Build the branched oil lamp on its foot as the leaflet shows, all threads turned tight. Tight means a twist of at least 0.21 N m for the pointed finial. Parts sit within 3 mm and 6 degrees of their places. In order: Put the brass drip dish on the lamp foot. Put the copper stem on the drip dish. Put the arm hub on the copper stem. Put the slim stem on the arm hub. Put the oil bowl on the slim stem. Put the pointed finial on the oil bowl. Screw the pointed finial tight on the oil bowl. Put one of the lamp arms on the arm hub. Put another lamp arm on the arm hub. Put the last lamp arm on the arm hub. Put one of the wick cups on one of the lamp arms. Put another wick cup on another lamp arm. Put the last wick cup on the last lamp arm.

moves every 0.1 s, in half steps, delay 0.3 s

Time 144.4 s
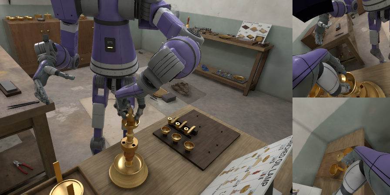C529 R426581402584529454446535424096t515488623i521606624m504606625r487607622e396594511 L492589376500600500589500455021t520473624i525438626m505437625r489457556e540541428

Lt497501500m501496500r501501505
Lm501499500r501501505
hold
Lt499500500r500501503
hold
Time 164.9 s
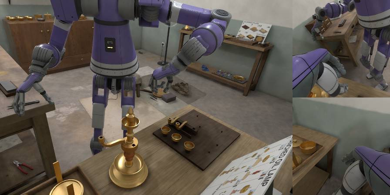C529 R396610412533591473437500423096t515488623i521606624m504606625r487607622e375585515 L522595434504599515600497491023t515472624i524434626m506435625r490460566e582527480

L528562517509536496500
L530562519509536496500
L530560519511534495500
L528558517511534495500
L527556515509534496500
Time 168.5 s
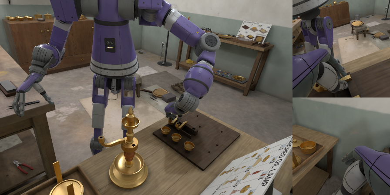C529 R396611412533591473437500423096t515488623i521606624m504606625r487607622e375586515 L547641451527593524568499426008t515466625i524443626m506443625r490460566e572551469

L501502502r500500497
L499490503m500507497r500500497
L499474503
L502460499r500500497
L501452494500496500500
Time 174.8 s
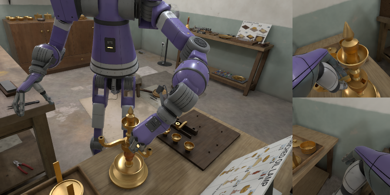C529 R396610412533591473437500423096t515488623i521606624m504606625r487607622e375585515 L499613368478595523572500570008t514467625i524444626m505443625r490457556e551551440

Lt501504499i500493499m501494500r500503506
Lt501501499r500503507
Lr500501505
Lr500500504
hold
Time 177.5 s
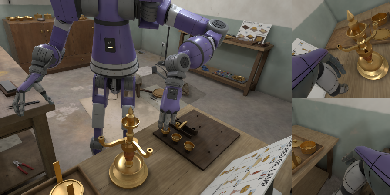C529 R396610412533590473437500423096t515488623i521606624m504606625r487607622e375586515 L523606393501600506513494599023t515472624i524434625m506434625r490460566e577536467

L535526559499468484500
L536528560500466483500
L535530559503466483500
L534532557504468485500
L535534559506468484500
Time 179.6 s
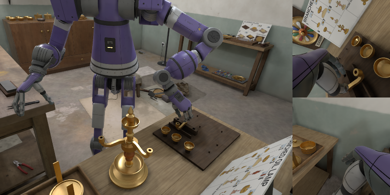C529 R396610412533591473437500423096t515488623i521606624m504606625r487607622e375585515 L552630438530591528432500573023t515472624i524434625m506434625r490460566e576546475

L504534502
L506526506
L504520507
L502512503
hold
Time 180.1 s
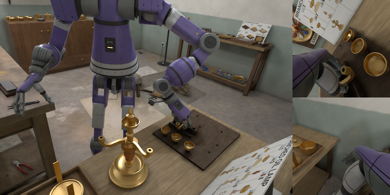C529 R396610412533591473437500423096t515488623i521606624m504606625r487607622e375585515 L552641438529591529431499573023t515472624i524434625m506434625r490460566e573552474

hold
Lt500498500i500502500m500503500
Lt500496500i500504500m500505500
Lt500496500m500505500
Lt500496500i500504500m500505500
Lt500496500i500504500m500505500
Lt500496500i500504500m500505500
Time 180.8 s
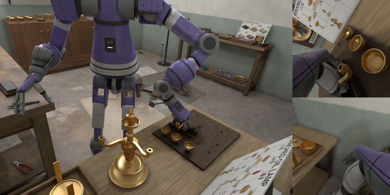C529 R396610412533591473437500423096t515488623i521606624m504606625r487607622e375585515 L553643438529591528431500573020t515470624i524436625m506436625r490460566e573553474

Lt500496500i500505500m500505500
Lt500501500i500505500m500503500
Li500505500m500500499
Li500505500
Lt500493498i500501499m500503498
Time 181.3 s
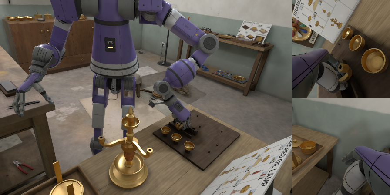C529 R396610412533591473437500423096t515488623i521606624m504606625r487607622e375585515 L553643438529591528431500573009t515466625i523441625m506443626r490460566e573553475

Lt501486496i499503498m500507498r500500497
Lt502480494i499506497m500509497
Lt501487496i499505498m500506498r500500497
Lt501487496i499506498m499507497r500500497
Lt501485495i499507497m499508496r500500497
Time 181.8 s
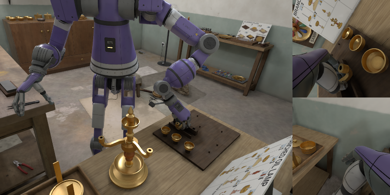C529 R396610412533591473437500423096t515488623i521606624m504606625r487607622e375585515 L553643438529591528431500573007t515466624i524444625m506444625r490460565e573553475

Lt501484494m499509496r500500497
Lt502483494i498508497r500500497
hold
L500498500r500499498
L500488500t501488496i499505498m499507497r500499498
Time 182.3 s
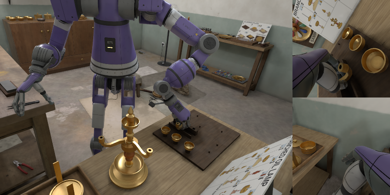C529 R396610412533591473437500423096t515488623i521606624m504606625r487607622e375585515 L553643438530591528431500573005t515465624i524444625m507445625r490460560e573553475

L500474500
L499462498r500499499
L499458498500502500500
L494464494499510498500i499506498r500499499
L486474490500518500500t501486495i499507497m500508496r500499499
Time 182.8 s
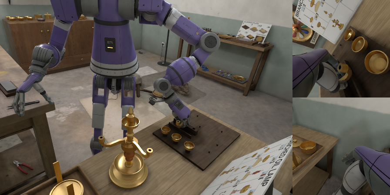C529 R396610412533591473437500423096t515488623i521606624m504606625r487607622e375585515 L553639438529591528431499573006t515465624i523444625m506445625r490459557e574551475

L479480487500528500500t501484494i499508497e504486495
L476480482500534500500t501483494m499509495
L475480481500536500500
L473482482500536500500
L474482484500536500500
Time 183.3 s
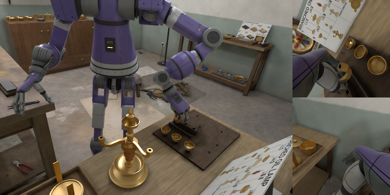C529 R396610412533591473437500423096t515488623i521606624m504606625r487607622e375585515 L550632436533591524442500582005t516465624i524444625m507445625r490457556e576547475

L474482484500536500500
L473482482500536500500
L473480482498536501500
L476480482498536501500
L476482482500536500500
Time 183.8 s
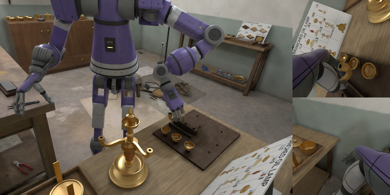C529 R396610412533591473437500423096t515488623i521606624m504606625r487607622e375585515 L542626430540591510477500597005t516464624i524444625m506445625r490457556e577544476

L474482484501536502500
L474480484501536502500
L476480482500534500500
L475482481500536500500
L475482481498536501500
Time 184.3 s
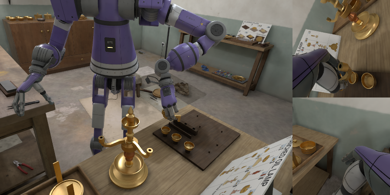C529 R396610412533591473437500423096t515488623i521606624m504606625r487607622e375585515 L536621425541591496511500599005t516464624i524444625m506445625r490457556e579539478

L476480482498536501500t500484494
L476482482500536500500
L476484482500536500500
L475486481501536502500
L475486481501536502500
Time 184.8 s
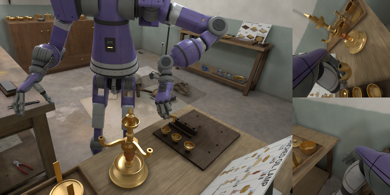C529 R396610412533591473437500423096t515488623i521606624m504606625r487607622e375585515 L529616420538591483541500591005t516465624i524444625m506445625r490457556e581535479

L475488481500536500500
L474490479500536500500
L474492479501536502500
L474490479501536502500
L474490479500536500500
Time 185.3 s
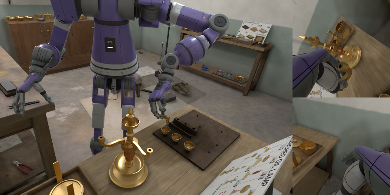C529 R396610412533591473437500423096t515488623i521606624m504606625r487607622e375585515 L521612413529591471572499569005t516465624i524444625m506445625r490457556e581532479

L474492479500536500500e495492475
L474492479500536500500e493490468
L474490476498536501500
L473492477500536500500
L475490478500536500500
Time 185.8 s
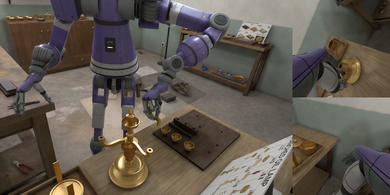C529 R396610412533591473437500423096t515488623i521606624m504606625r487607622e375585515 L514610407517591463591499541005t516465624i524444625m506445625r490457556e580531474

L475492478500536500500
L474492476500536500500
L473492477500538500500
L474492479500536500500t499484494m500509495
L474492479500534500500
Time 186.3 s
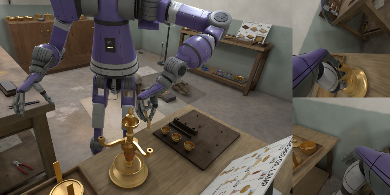C529 R396610412533591473437500423096t515488623i521606624m504606625r487607622e375586515 L506608401504591459600500508005t516465624i524444625m506445625r490457556e578528464

L478492481500530500500
L484494487500524500500
L490496492500516500500
L494498494
L499498498
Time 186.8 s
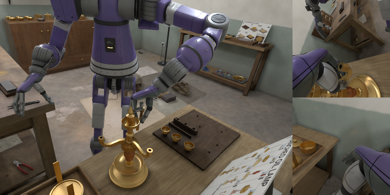C529 R396610412533591473437500423096t515488623i521606624m504606625r487607622e375586515 L499606395491591460597500477005t515465624i524444625m507445625r490457556e572529455

hold
hold
L496502491502502499500e491496487
L494504480503504498500e483498475
L492506474503506498500
L490510475503506498500
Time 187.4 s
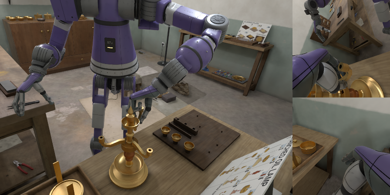C529 R396610412533591473437500423096t515488623i521606624m504606625r487607622e375586515 L498606394489591461596500472005t515465624i524444625m507445625r490457556e571530453

L493510483
L497512492
L502510499
L500508500
L500508500
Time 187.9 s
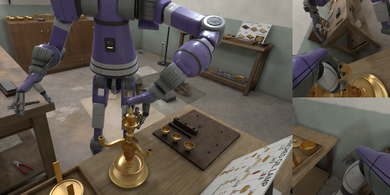C529 R396610412533591473437500423096t515488623i521606624m504606625r487607622e375586515 L496608389489592464595499468005t515465624i524444625m507445625r490457556e566532446

L500508500
hold
hold
hold
L500500500502500499500
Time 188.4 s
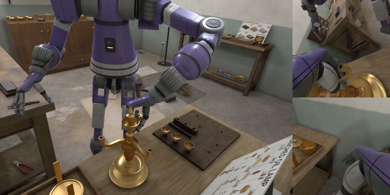C529 R396610412533591473437500423096t515488623i521606624m504606625r487607622e375586515 L496611388489592463595499468005t515465624i524444625m507445625r490457556e565533446

L500502500
L500510500
L500516500
L500516500
L500512500
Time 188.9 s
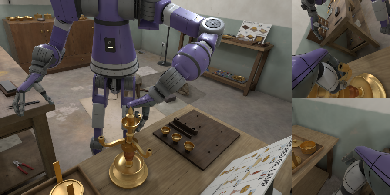C529 R396610412533591473437500423096t515488623i521606624m504606625r487607622e375586515 L496611388489593464595499468005t515465624i524444625m507445625r490457556e565533446

Lt500484495m499510495
hold
hold
Lt500491498i499504499m499505498
Lt500499500i500501500m500501500
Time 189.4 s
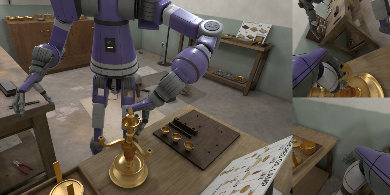C529 R396610412533591473437500423096t515488623i521606624m504606625r487607622e375586515 L496615388489593464595499468005t515465624i524444625m507445624r490457556e564535446

Lt500501500i500499500m500499500
Li500498500m500498500
Lt500501499i500497499m500498499
Lt500502500i500497500m500497500
Lt500505499i500494500m500493500r500501503
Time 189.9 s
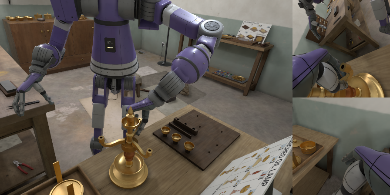C529 R396610412533591473437500423096t515488623i521606624m504606625r487607622e375586515 L496614388489593464595499468008t516467625i524444625m507444625r490457556e564535446

Lt499504500r500501505
Lt499502500m499496500r500501505
Lr500501506
Lr500501505
Lr500501504
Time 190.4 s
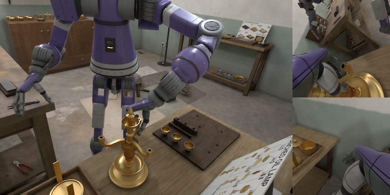C529 R396610412533591473437500423096t515488623i521606624m504606625r487607622e375586515 L496614388489593464595499468019t515471624i524437625m507437625r490458558e564535446

hold
Lr500500501
hold
L501494502t500502500i500497500m500497500
L502482506
L503466508
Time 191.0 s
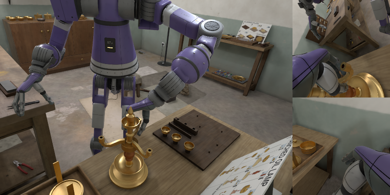C529 R396610412533591473437500423096t515488623i521606624m504606625r487607622e375586515 L496614388489593464595499468020t515471624i524436625m506436625r490460565e564535446

L502448506e513468508
L498442501e512466507
L499454498e508478504
L499472498e504488502
hold
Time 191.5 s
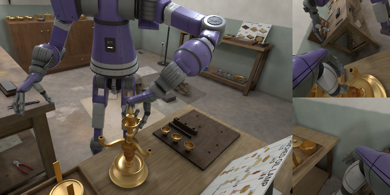C529 R396610412533590473437500423096t515488623i521606624m504606625r487607622e375585515 L496607390489593464595499468025t515473624i524433625m506433625r490459566e567531447

hold
hold
hold
Li499499501m500501500
Lt500508502i499490503m499508495
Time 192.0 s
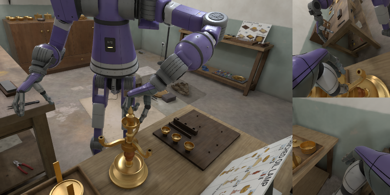C529 R396610412533591473437500423096t515488623i521606624m504606625r487607622e375585516 L496600389489593464595499468025t515473624i524433625m506433625r490459566e568528448

Lt500521502i497476502m499518480
Lt501531500i495468499m499520464
Lt501530497i495473496m500514462
Lt500520496i496484496m501505474
Li496494498m501502489
Lm500500494
Lm500500496
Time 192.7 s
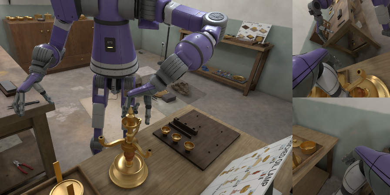C529 R396610412533591473437500423096t515488623i521606624m504606625r487607622e375585516 L496600389489593464595499468060t515503626i519400626m505456589r490459566e568528448

Lm500499497
hold
hold
hold
hold
hold
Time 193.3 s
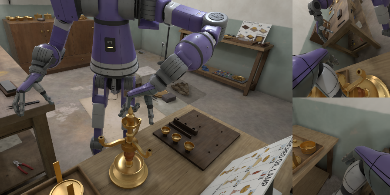C529 R396610412533591473437500423096t515488623i521606624m504606625r487607622e375585516 L496600389489593464595499468072t515512623i515394624m506456575r490459566e568528448

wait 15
Le503514505
Le503534512
L500500500e502542518
Le500542517
Le498546516
Le497546517
Le492548517
